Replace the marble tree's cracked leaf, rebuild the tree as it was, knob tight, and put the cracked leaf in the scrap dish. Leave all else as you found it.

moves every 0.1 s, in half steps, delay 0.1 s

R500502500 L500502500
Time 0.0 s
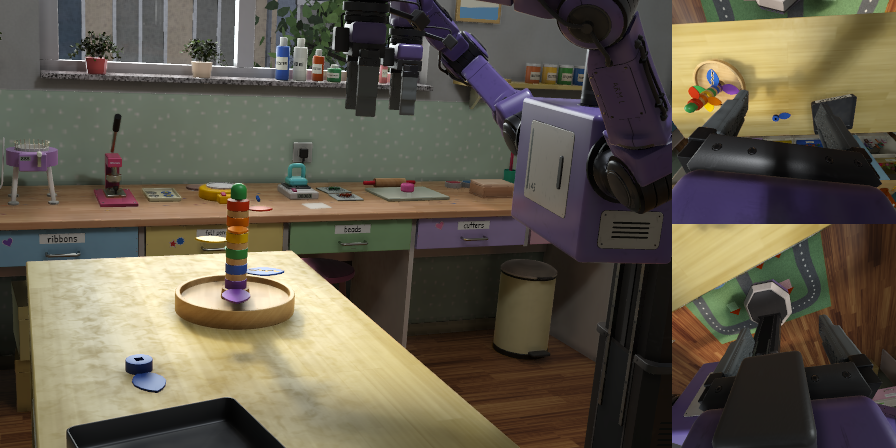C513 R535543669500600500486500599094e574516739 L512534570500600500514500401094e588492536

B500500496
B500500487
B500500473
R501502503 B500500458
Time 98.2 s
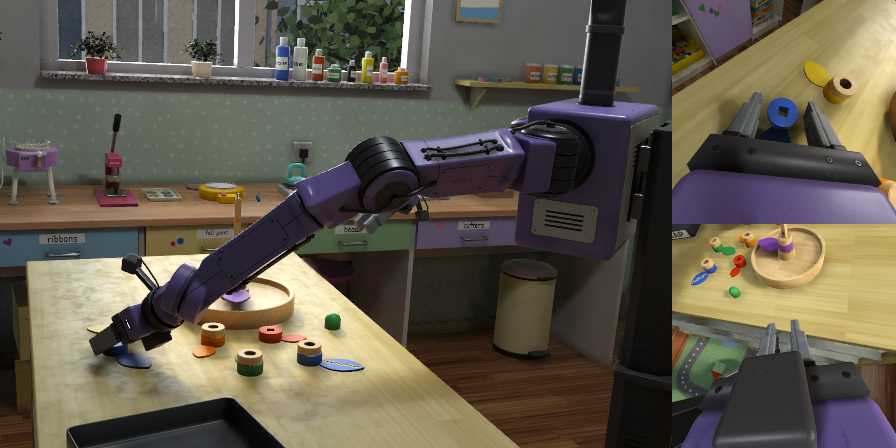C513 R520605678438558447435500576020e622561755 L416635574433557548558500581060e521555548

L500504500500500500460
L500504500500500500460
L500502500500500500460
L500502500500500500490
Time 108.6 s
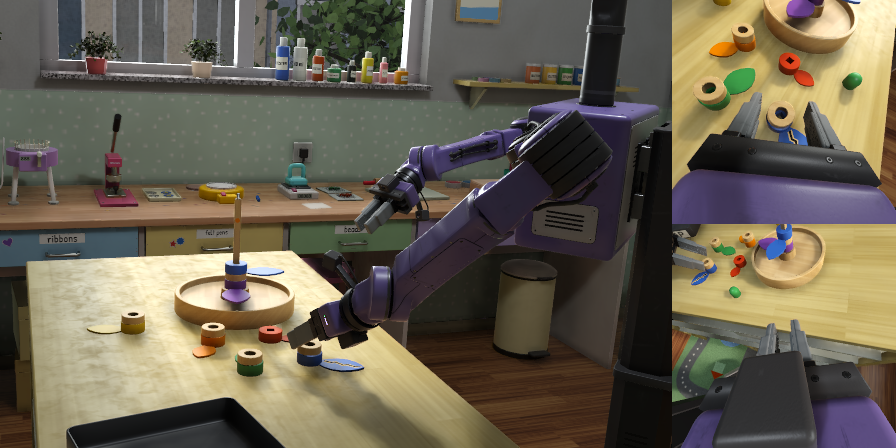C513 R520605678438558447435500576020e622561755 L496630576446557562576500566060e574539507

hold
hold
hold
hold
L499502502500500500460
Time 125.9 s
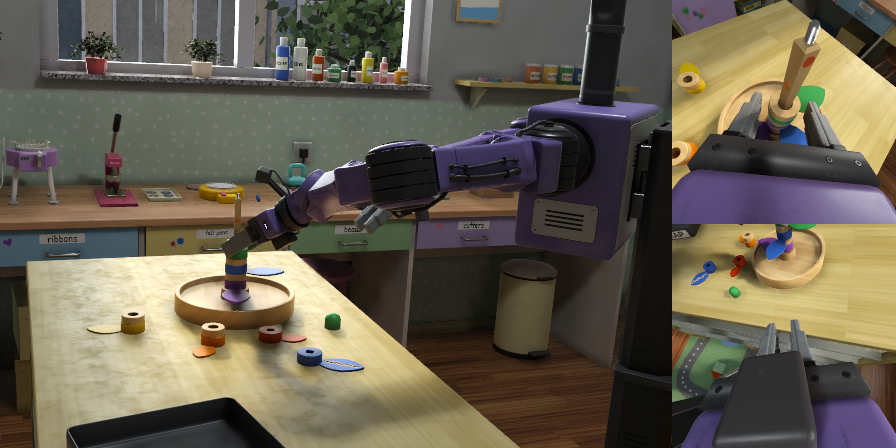C513 R520606678438558446435500576020e622561755 L461607633429558540549500587060e528553535

L564488447
L535508443
L486534437
L446554429
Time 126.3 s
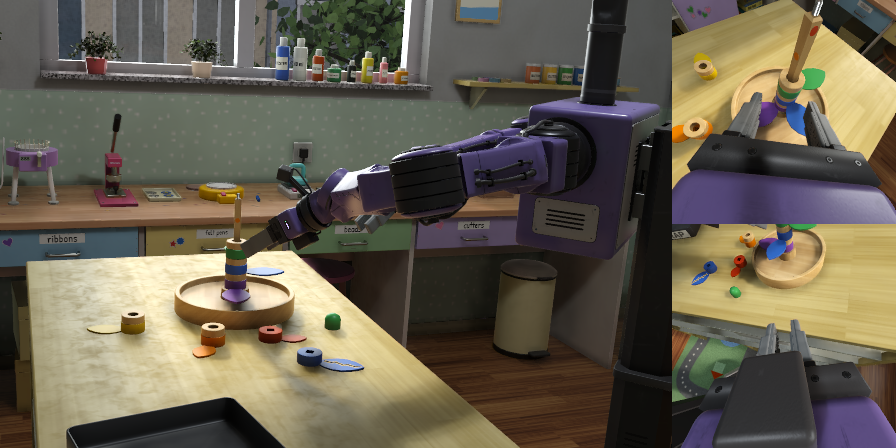C513 R520605678438557447435500576020e622561755 L468607624429557540549500587060e536553526

L415564423
L400564422
L391558426
L386552433
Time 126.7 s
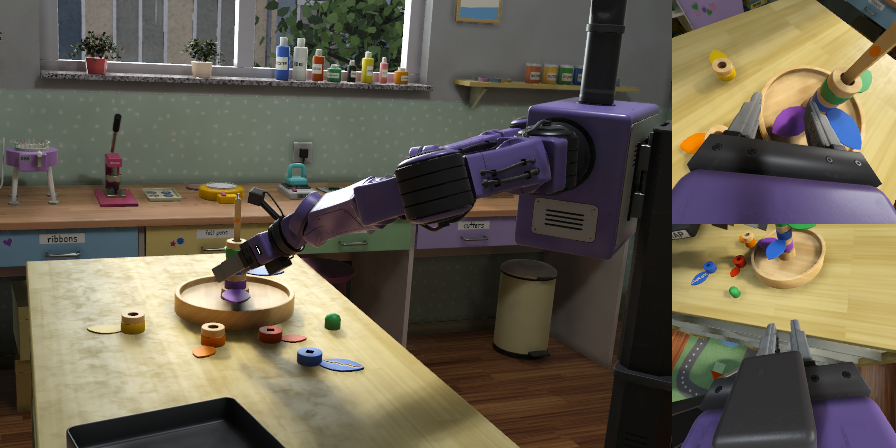C513 R520605678438558447435500576020e622561755 L453617612429558540549499587060e537554526

L378546440
L373542446
L371534454500498500500
L376530461
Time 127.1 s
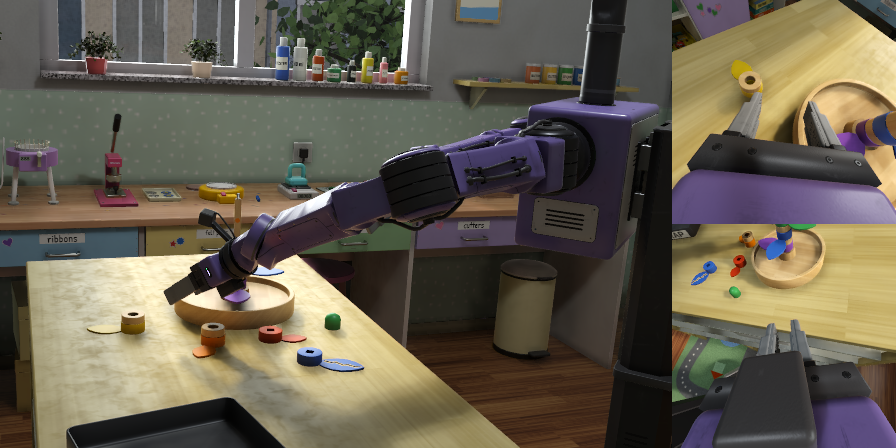C513 R520605678438558447435500576020e622561755 L433624603429558540549499587060e530555533

L398518472
L423510480
L454500489
hold
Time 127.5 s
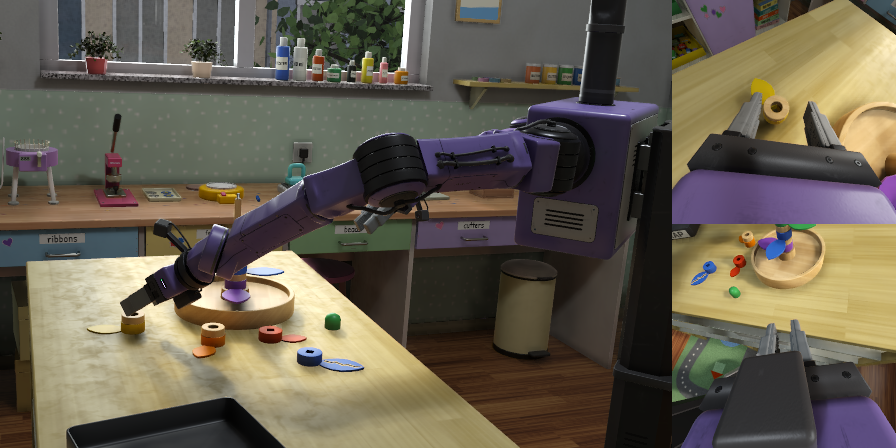C513 R520605678438558447435500576020e622561755 L419627599429558540548499587060e522551545

L492498498499498502500
hold
hold
hold
